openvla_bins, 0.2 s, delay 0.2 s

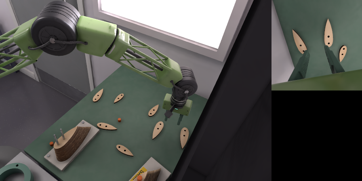R 166 139 944, -5 71 70, -94 -28 21, 47. Camera 827, 4 -71 -70

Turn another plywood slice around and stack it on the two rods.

143 140 135 129 125 126 115
